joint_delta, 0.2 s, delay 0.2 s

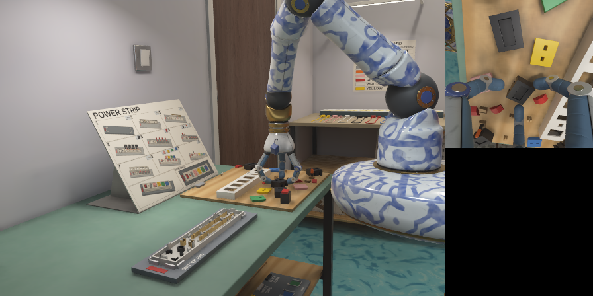R joints -38 43 -55 129 59 40 -43, 406 -51 26, 0 0 -100, 95 -30 -1, 54, tips 0 -34 136, 31 17 137, -30 18 136. Torso joints 499. Base. Camera 10 1021 348, 47 -86 -19, -88 -47 -4

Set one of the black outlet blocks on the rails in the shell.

R506504510502509493492495t500503498i497499496m503498496 B500500500
